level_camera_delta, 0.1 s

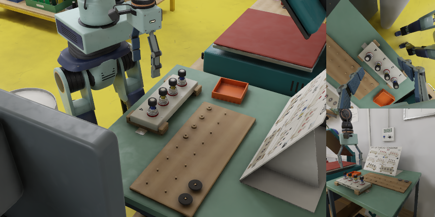R -59 591 990, 0 100 -1, -52 1 85, 102. Base. Camera 771, -1 61 79, 100 1 0

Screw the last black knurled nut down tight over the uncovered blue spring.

R495487518501449501536
